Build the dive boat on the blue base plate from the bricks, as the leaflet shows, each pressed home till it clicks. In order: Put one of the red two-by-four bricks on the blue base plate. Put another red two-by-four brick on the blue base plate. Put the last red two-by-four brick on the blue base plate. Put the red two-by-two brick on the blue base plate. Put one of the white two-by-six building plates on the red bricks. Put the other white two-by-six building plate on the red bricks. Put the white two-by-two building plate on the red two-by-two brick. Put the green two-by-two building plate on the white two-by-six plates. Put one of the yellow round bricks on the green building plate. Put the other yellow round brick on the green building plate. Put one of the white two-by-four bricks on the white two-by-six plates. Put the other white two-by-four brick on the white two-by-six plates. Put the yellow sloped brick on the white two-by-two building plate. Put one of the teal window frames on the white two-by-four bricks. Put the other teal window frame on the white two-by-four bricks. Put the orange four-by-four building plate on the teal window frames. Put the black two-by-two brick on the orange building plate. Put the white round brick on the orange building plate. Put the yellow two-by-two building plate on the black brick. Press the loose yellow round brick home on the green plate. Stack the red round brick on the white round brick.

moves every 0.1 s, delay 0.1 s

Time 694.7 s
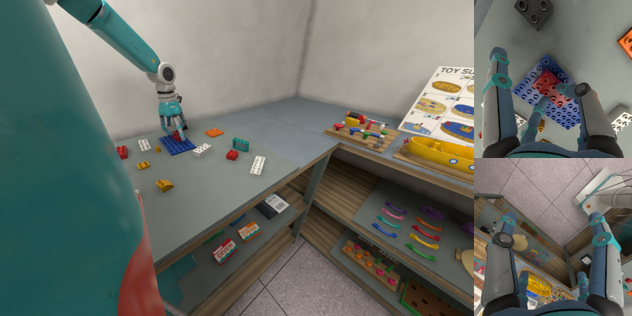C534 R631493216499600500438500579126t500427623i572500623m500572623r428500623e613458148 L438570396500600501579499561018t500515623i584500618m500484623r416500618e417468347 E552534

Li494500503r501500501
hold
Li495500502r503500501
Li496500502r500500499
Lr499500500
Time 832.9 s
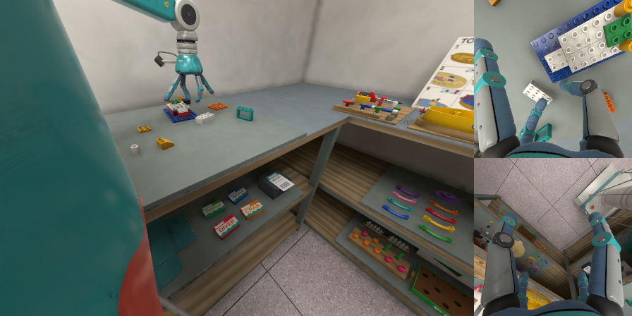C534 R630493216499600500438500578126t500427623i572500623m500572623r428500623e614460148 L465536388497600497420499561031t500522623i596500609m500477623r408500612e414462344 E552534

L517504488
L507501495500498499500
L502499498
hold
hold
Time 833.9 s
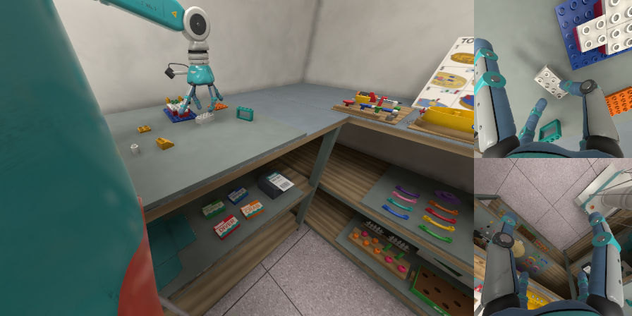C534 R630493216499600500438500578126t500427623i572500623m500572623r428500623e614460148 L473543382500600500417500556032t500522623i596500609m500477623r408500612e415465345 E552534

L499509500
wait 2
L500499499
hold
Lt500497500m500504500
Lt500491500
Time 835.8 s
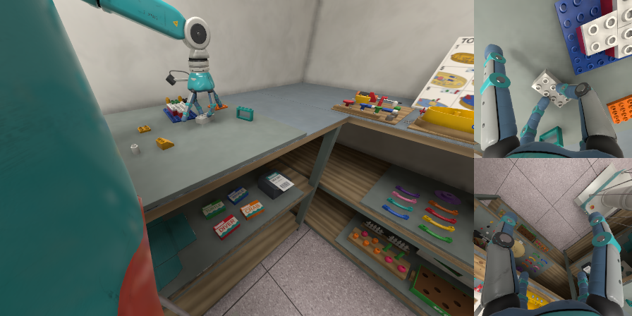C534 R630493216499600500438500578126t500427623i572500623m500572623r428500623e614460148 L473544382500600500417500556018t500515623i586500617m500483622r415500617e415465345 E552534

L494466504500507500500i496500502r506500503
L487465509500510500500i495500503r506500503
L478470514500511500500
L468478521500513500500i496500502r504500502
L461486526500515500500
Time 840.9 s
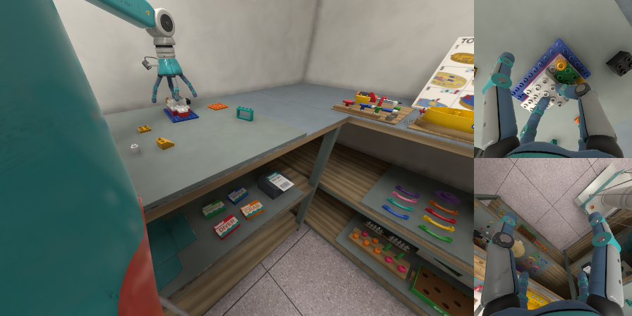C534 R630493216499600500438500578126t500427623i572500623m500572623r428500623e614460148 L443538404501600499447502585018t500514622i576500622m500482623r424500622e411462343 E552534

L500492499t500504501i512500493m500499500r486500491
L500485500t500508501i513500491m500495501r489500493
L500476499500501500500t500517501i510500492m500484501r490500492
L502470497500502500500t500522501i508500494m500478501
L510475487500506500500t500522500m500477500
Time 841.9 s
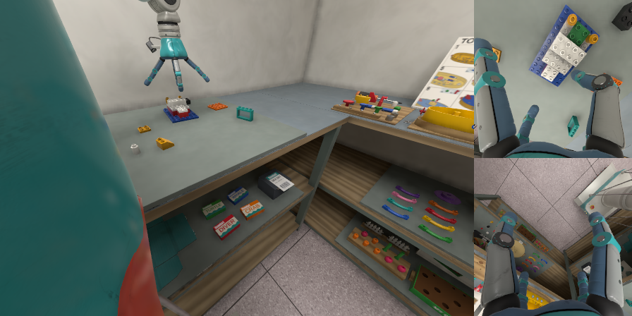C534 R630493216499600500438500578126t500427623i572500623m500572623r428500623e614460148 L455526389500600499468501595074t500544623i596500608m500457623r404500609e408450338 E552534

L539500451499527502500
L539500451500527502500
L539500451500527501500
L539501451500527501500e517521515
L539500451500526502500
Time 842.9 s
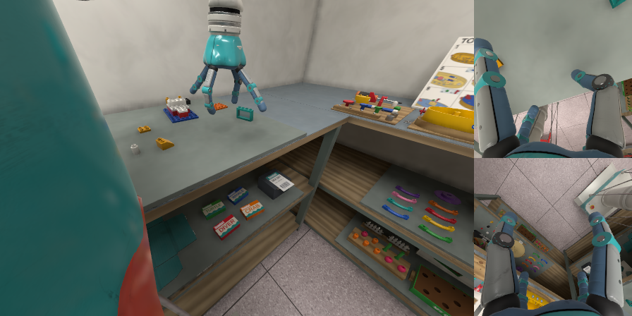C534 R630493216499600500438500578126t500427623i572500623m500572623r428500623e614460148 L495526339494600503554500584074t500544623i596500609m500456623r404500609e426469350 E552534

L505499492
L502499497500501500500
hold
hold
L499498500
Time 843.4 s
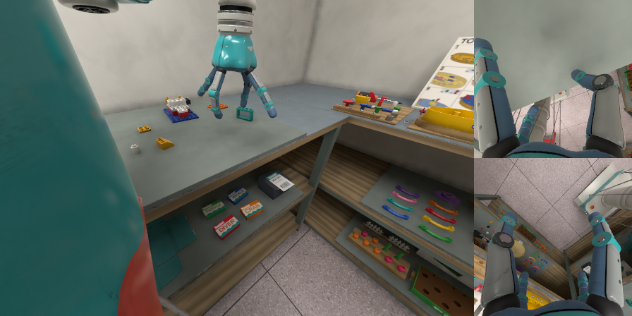C534 R630493216499600500438500579126t500427623i572500623m500572623r428500623e614460148 L498527335494600504558500582074t500544623i596500609m500456623r404500609e431472351 E552534

R499493499e500496500 L499493500e498496500
R499485499e500488500 L499484500e499492499
R499477500e499481501 L499477500e498488498
R499475500e499478501 L499476499e499486499
R500477500e499481501 L499478499e500487499
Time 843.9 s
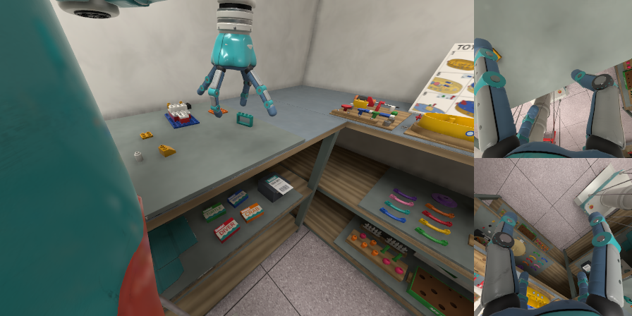C534 R630492216499600500438500578126t500427623i572500623m500572623r428500623e614461148 L498526335494600504558500582074t500544623i596500609m500456623r404500609e431475351 E552534

R500483499e500484500 L500483499e500489499
R500491499 L500491500e501497499
hold
R499500500
hold
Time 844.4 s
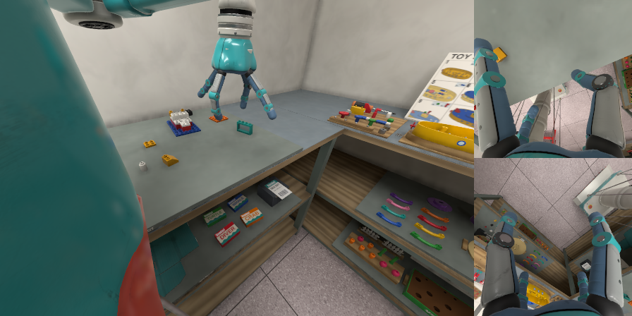C534 R631494216499600500438500578126t500427623i572500623m500572623r428500623e614462148 L498527335494600504558500582074t500544623i596500609m500456623r404500609e431478351 E552534

hold
hold
B497500500
B490500500
B481500500
B473500500
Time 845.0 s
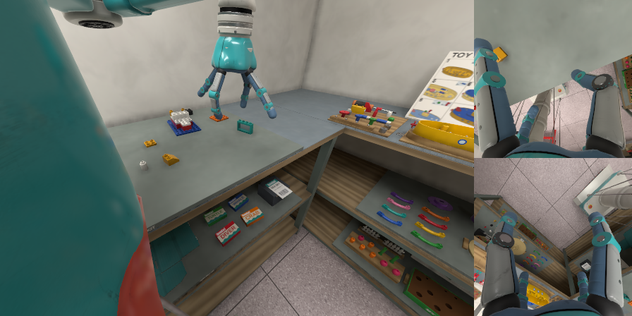C535 R631494216499600499438500578126t500427623i572500623m500572623r428500623e612462147 L498527335494600504558501582074t500544623i596500609m500456623r404500609e429478350 E552534

B466500500
B459500500
L499499499 B452500500
B446500499
R498498498 B441500499
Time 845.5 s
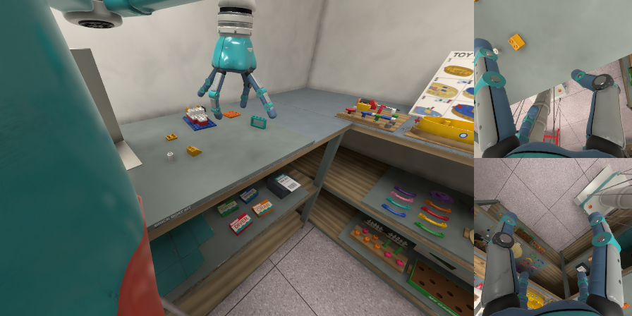C535 R631494216499600500438500578126t500427623i572500623m500572623r428500623e611462146 L498527335494600504558500582074t500544623i596500609m500456623r404500609e428478349 E552534

B437500499
B433500499
B430500499
B429500499
B428500499
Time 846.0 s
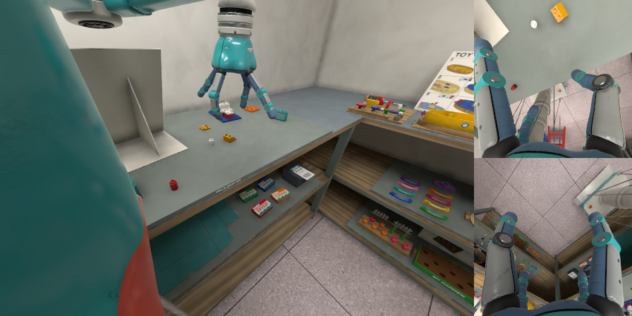C534 R631494216499600500438500578126t500427623i572500623m500572623r428500623e614462148 L498527335494600504558500582074t500544623i596500609m500456623r404500609e431478351 E552534

B428500499
B429500498
B432501498
B435501498
B439500500
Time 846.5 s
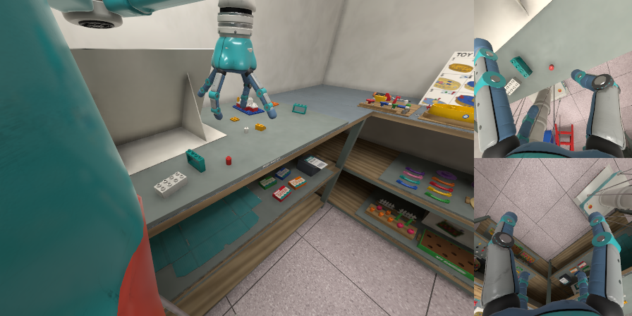C534 R631493216499600500438500579126t500427623i572500623m500572623r428500623e611462146 L498527335494600504558500582074t500544623i596500609m500456623r404500609e428478349 E552534

B444500501
B450500501
B457500501
B463500501
B471500501
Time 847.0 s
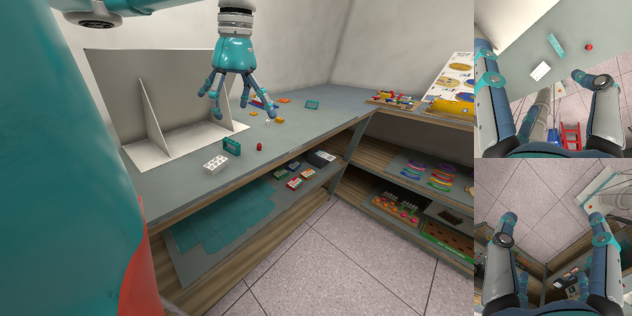C534 R631493216499600500438500579126t500427623i572500623m500572623r428500623e614462149 L498527335494600504558500582074t500544623i596500609m500456623r404500609e431478351 E552534

B479500501
B487500501
hold
hold
hold
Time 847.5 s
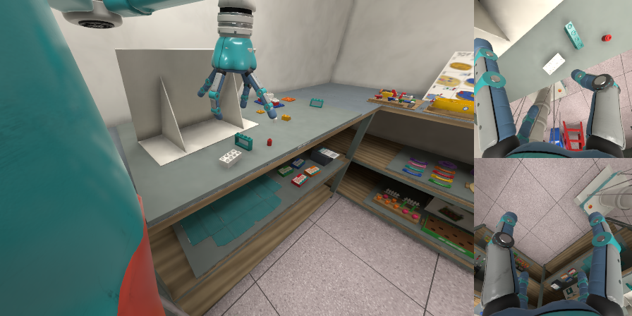C534 R631493216499600500438500578126t500427623i572500623m500572623r428500623e614462149 L498527335494600504558500582074t500544623i596500609m500456623r404500609e431478351 E552534

hold
hold
hold
hold
B500500500
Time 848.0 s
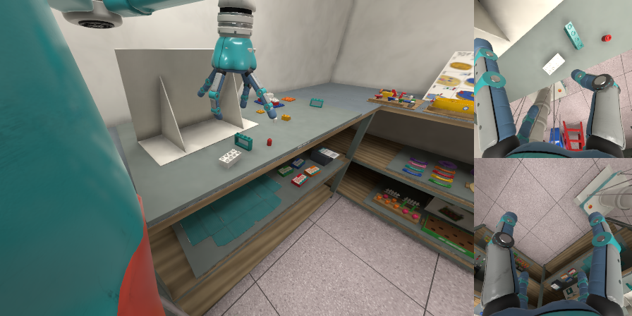C534 R631493216499600500438500578126t500427623i572500623m500572623r428500623e614462148 L498527335494600504558500582074t500544623i596500609m500456623r404500609e431478351 E552534

Le499487501
Le501478501
Le500476501
Re500500500 Le501478500
Re500500501 Le501479500
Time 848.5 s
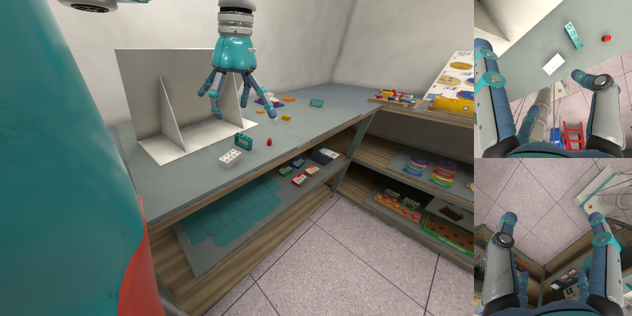C534 R631493216499600500438500578126t500427623i572500623m500572623r428500623e614462149 L498527335494600504558500582074t500544623i596500609m500456623r404500609e431468351 E552534

Le503479499
L500499499e503481499
Le503483499
hold
hold
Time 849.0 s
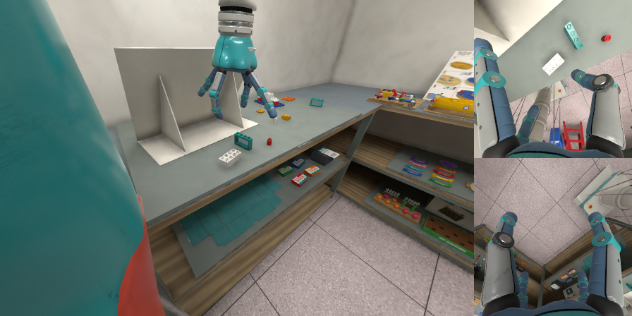C534 R631493216499600500438500578126t500427623i572500623m500572623r428500623e614462148 L498527335494600504558500582074t500544623i596500609m500456623r404500609e432460351 E552534

L499499500
hold
hold
hold
L499504500
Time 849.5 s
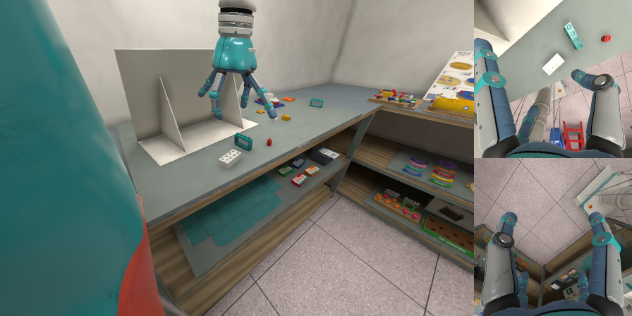C534 R631494216499600500438500578126t500427623i572500623m500572623r428500623e614462148 L498527335494600504558500582074t500544623i596500609m500456623r404500609e432460351 E552534

L498511501e501500500
L497523503e501506501
L496532505501501499500
L495537505
L495536505
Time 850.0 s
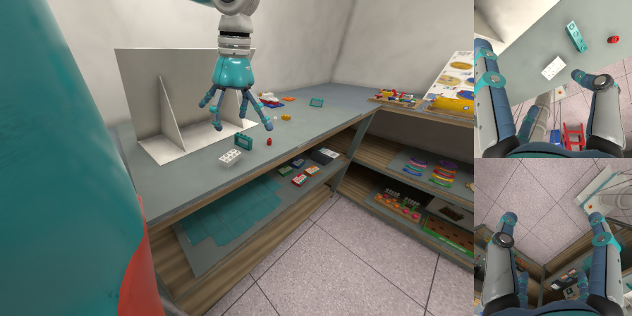C534 R631493216499600500438500578126t500427623i572500623m500572623r428500623e614462149 L497536337494600504558500581074t500544623i596500609m500456623r404500609e432462351 E552534

L497527504
L498516502
L498506501
hold
hold
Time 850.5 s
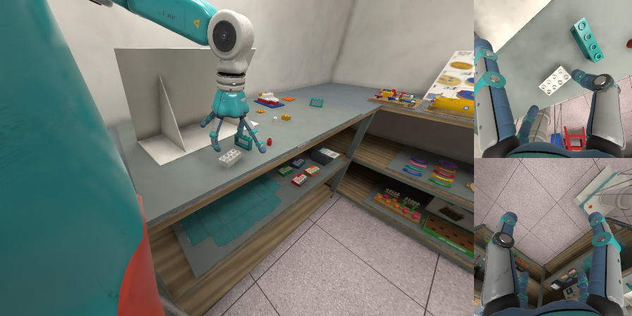C534 R631493216499600500438500578126t500427623i572500623m500572623r428500623e614462149 L496549338495600504558500581074t500544623i596500609m500456623r404500609e433468352 E552534

hold
L500499499
hold
L500501499500501500500
L500505499
L500511500
L500516500
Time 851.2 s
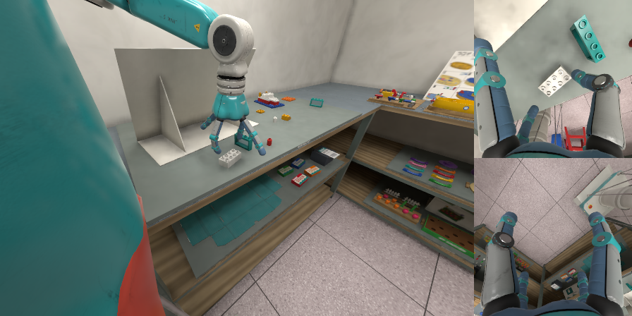C534 R631493216499600500438500578126t500427623i572500623m500572623r428500623e614462149 L496551338495600504559500581074t500544623i596500609m500456623r404500609e433469352 E552534

L500518499
L500517499
L499513500
L499507500
hold
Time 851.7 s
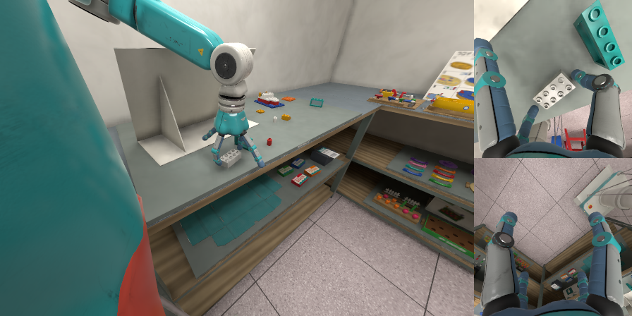C534 R631493216499600500438500578126t500427623i572500623m500572623r428500623e614462149 L496560338495600504559500581074t500544623i596500609m500456623r404500609e435475352 E552534

L500500499
Lt500496500m500504500
L499499500t500488500m500512500
Lt500492499i499500501m500512499r501500501
Lt500498500i500500499m500502500r499500500
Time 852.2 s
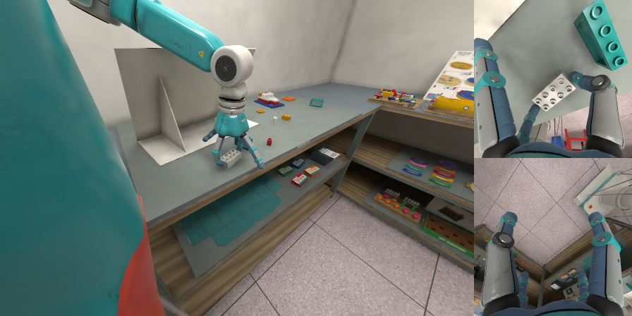C534 R631493216499600500438500578126t500427623i572500623m500572623r428500623e614462149 L496560338495600504559500581060t500537623i596500609m500463623r404500609e435475352 E552534

Lt500493498i499500500m500509498r500500501
Lt500479494i498500502m500527491r504500504
Lt500468486i497500503m500541479r505500505
Lt500467484i496500504m500544475r505500504
Lt500467484i494500504m500545474r506500505
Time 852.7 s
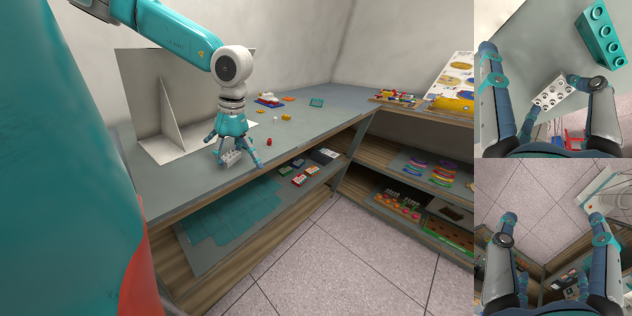C534 R631493216499600500438500578126t500427623i572500623m500572623r428500623e614462149 L496560338495600504559500581057t500534622i592500613m500464623r408500613e435475352 E552534

Lt500468485i494500504r506500504
hold
L500494499r502500502
L500489499i502500499r505500503
L499479500
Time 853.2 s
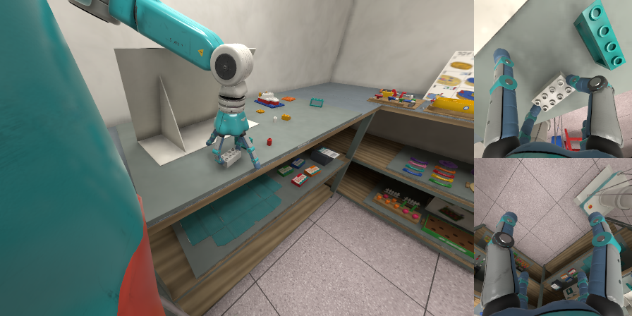C534 R631493216499600500438500578126t500427623i572500623m500572623r428500623e614462149 L496558338495600504559500581056t500534622i582500619m500464623r415500617e435474352 E552534

L499471499
L500467499
L500469499r502500501
L500476500
L500484500e500490499
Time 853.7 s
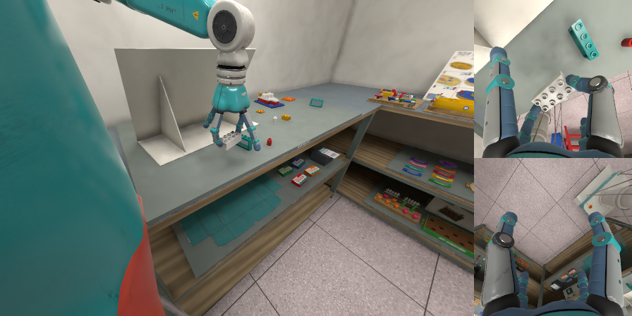C534 R631493216499600500438500578126t500427623i572500623m500572623r428500623e614462149 L496544338495600505559499581056t500534622i585500618m500464623r420500620e432466351 E552534

Lr502500501
L499497500
hold
L499499499
hold
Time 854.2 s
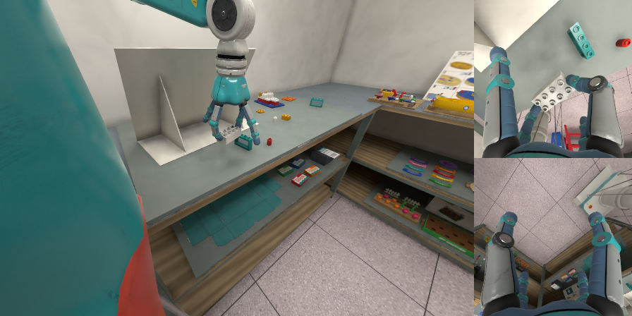C534 R631493216499600500438500578126t500427623i572500623m500572623r428500623e614462149 L496542338495600504559500581056t500534622i585500618m500464623r421500621e432465351 E552534

B507500501
B519500502
B531500504
B542500506
B552501509
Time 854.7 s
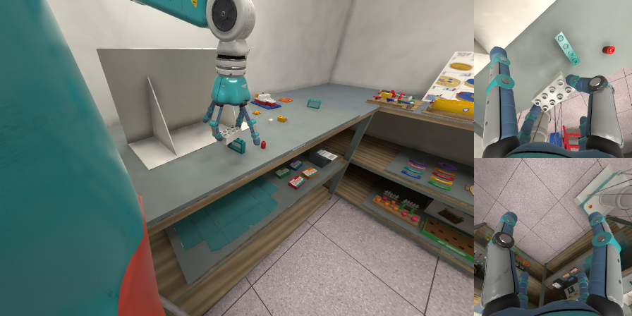C534 R631493216499600500438500579126t500427623i572500623m500572623r428500623e614462149 L496542338495600504559500581056t500534622i585500618m500464623r421500621e432465351 E552534

B559501510
B562501508
B563502506
B560502506
B555502502
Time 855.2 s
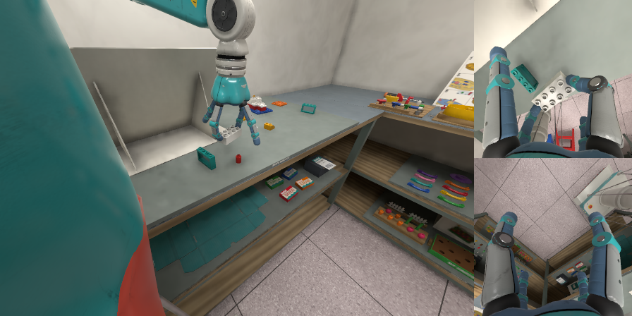C535 R631493216499600500438500578126t500427623i572500623m500572623r428500623e614462148 L496542338494600504559500581056t500534622i585500618m500464623r421500621e431465351 E552534

B546502499
B535502498
B522502496
B511503493
B510502492
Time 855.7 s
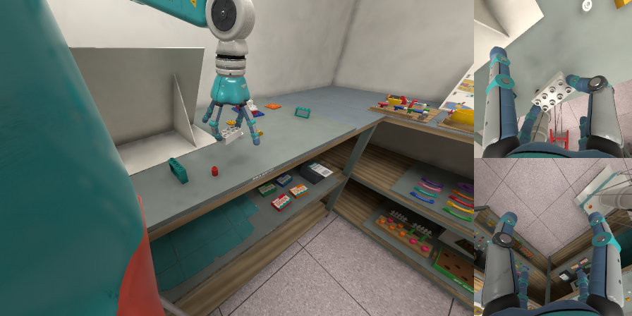C535 R630493216499600499438500578126t500427623i572500623m500572623r428500623e613462148 L496542338494600504559500581056t500534622i585500618m500464623r421500621e430465350 E552534

B519502492
B532502490
B544501484
B553500479
B559499476
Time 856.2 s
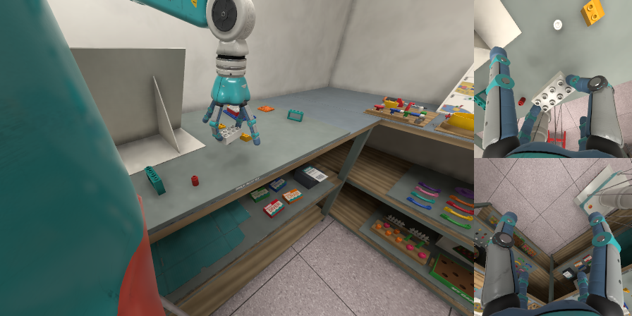C535 R631493216499600500438500578126t500427623i572500623m500572623r428500623e614462148 L496542338495600504559500581056t500534622i585500618m500464623r421500621e431465351 E552534

L499498499 B562498476
B562497478
R500499499 B560496481
B553496486
B544495493
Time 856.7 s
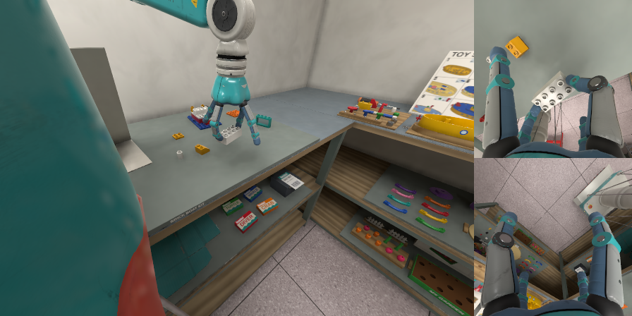C535 R631493215499600499438500579126t500427623i572500623m500572623r428500623e613462148 L496542338494600504559500581056t500534622i585500618m500464623r421500621e431465351 E552534

B532495500
B519494506
R497498499
hold
hold
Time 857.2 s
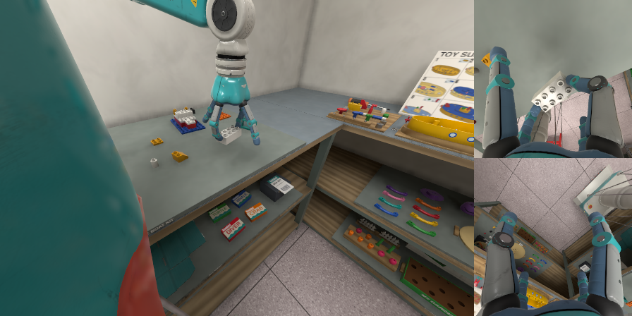C534 R630493216499600500438500578126t500427623i572500623m500572623r428500623e614462148 L496542338495600504559500581056t500534622i585500618m500464623r421500621e432465351 E552534

hold
hold
hold
hold
hold
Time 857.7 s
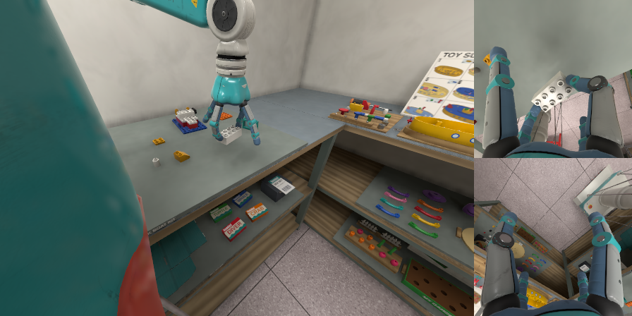C534 R631493216499600500438500578126t500427623i572500623m500572623r428500623e614462149 L496542338495600504559500581056t500534622i585500618m500464623r421500621e432465351 E552534

hold
hold
L496495504 B500500500
L492492510500501500500
L484493522500504500500
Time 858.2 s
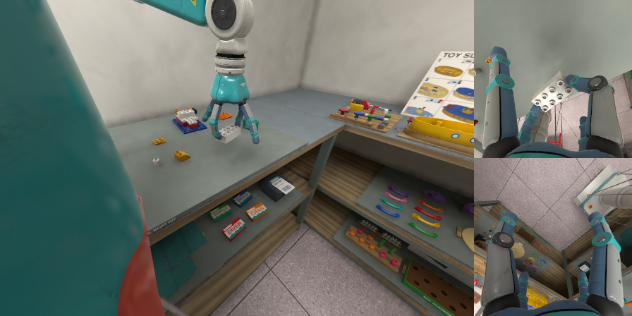C534 R631493216499600500438500578126t500427623i572500623m500572623r428500623e614462149 L495541340495600504559500580056t500534622i585500618m500464623r421500621e430463351 E552534

L476496534500506500500
L468498544500507500500
L464498551500508500500
L462498553500510500500
L462498553501511500500
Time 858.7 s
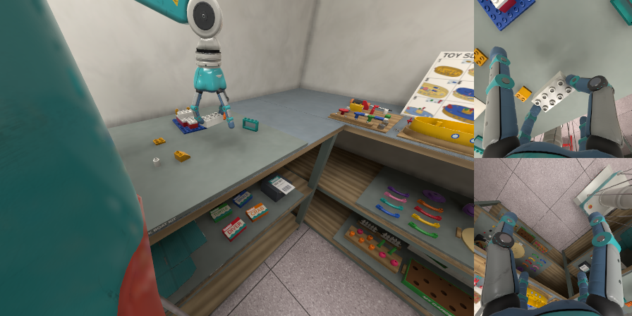C534 R631493216499600500438500578126t500427623i572500623m500572623r428500623e614462149 L479540364495600504570500572056t500534622i585500618m500464623r421500621e417457345 E552534

L462498553501511501500
L462498552500510501500
L463499552500510500500
L465499549501509500500
L471500541501507500500
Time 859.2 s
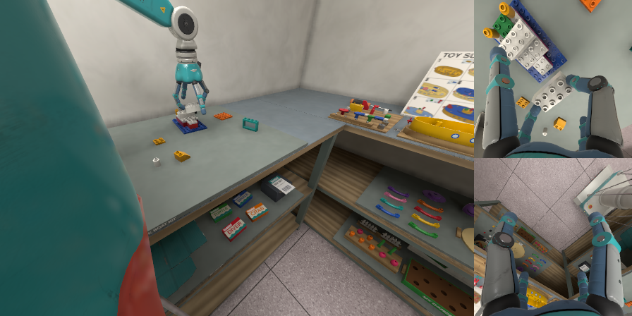C534 R631493216499600500438500578126t500427623i572500623m500572623r428500623e614462149 L459540392496600505581500558056t500534622i585500618m500464623r421500621e414456343 E552534

L478502530500505500500
L488507516
L495510506
L499507500
L499502499501500501500
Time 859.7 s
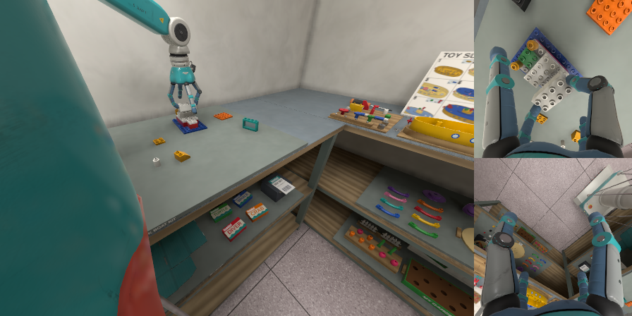C534 R631493216499600500438500578126t500427623i572500623m500572623r428500623e614462149 L453544401497600505584500554056t500534622i585500618m500464623r421500621e415460344 E552534

L500499499
hold
hold
hold
L500501500
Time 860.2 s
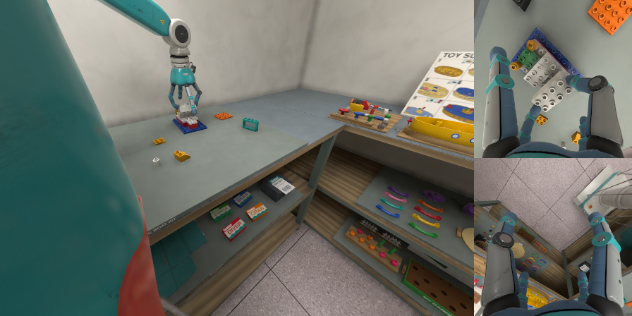C534 R631493216499600500438500578126t500427623i572500623m500572623r428500623e614462149 L453544401496600506584500554056t500534622i585500618m500464623r421500621e415460345 E552534

L500505500499500499500
L500511500e505504503
L500515500499499499500e506504503
L500512500
L499508500
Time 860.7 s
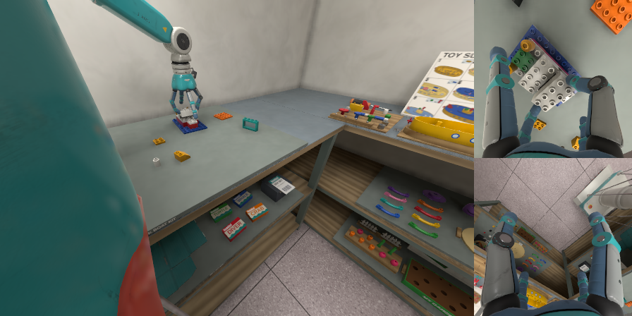C534 R631493216499600500438500578126t500427623i572500623m500572623r428500623e614462149 L454550401497600505583500555056t500534622i585500618m500464623r421500621e418462346 E552534

hold
hold
hold
L499500500
L498501501501500499500
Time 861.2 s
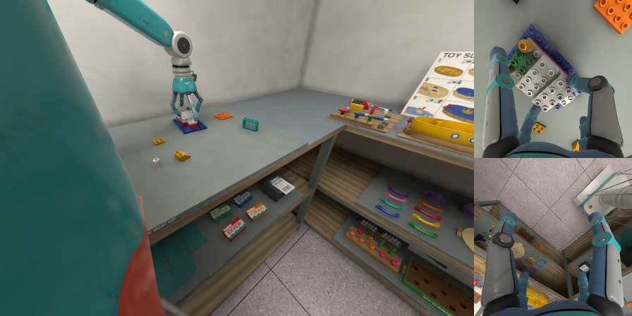C534 R631493216499600500438500578126t500427623i572500623m500572623r428500623e614462149 L453551401497600505583500555056t500534622i585500618m500464623r421500621e418463346 E552534

L499501501
L499500500
L500501500
hold
hold
